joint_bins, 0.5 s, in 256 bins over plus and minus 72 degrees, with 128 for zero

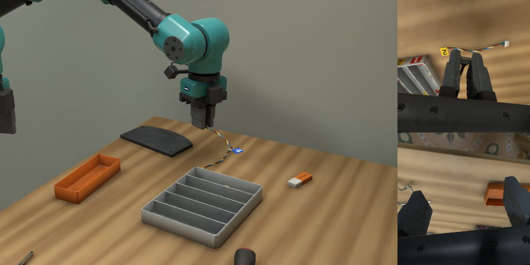R joints -18 17 138 -34 36 47, 425 -194 969, 0 0 -100, 0 100 0, 94. L joints -16 60 63 -21 65 -16, 776 81 919, -1 0 -100, 69 73 -1, 13. Camera 918 -955 1352, -13 91 -40, 99 15 2

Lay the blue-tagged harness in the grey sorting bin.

128 128 128 128 128 128 255 112 140 115 131 134 163 0
